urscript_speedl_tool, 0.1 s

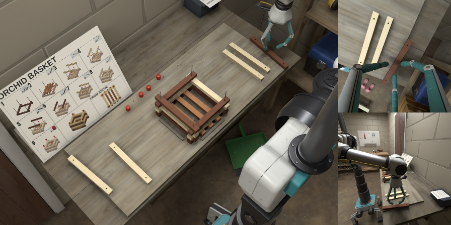R 389 1184 1041, 0 100 -1, 79 1 61, 42, tips 0 -27 199, 24 14 200, -23 14 199. Base. Camera 1264, -1 85 52, 100 1 0

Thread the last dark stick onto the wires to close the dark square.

speedl(in_tool([-0.003, 0.008, 0.043, 0.00, 0.00, 0.00]), a=5)
rq_move(195)
set_thumb([0.000, 0.000, 0.000])
set_index([0.000, 0.000, 0.000])
set_middle([0.000, 0.000, 0.000])
set_base([0.000, 0.000, 0.00])
